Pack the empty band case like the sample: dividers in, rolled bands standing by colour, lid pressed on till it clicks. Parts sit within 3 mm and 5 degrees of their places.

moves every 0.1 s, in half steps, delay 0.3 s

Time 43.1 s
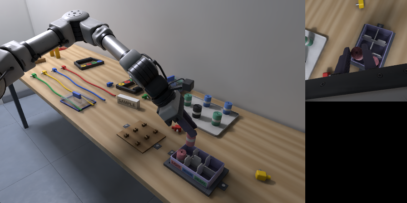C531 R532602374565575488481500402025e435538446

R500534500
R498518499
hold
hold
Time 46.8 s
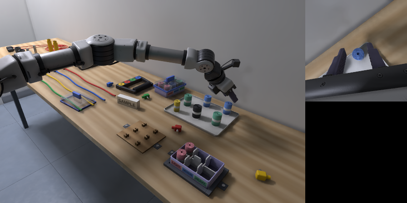C531 R582606439561576523535500407046e457554429

R500512500
R500524500
R500530500
R500528500500500500460
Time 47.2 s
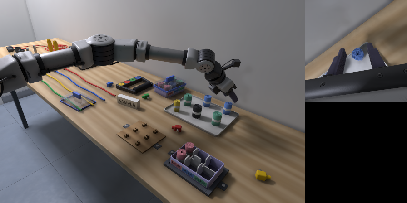C531 R582607439561576523536500407046e457554429

R500518500500500500460
R500508500501500498460
R500502500
R500500500500500500463
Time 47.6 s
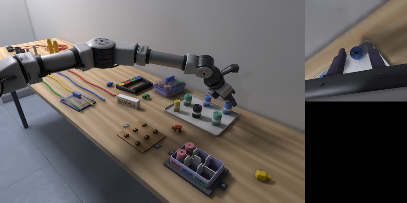C531 R583612439561575523536500407045e457556429

R500500500
hold
hold
hold
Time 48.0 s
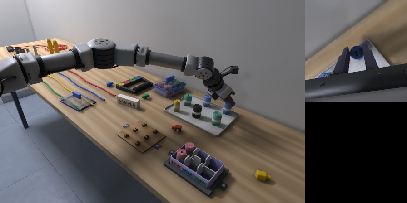C531 R583612439562575523536500407028e457557429

R500482500
R500462500
R498432499
R494420492
R477430465500504500500
R458458435500508500500
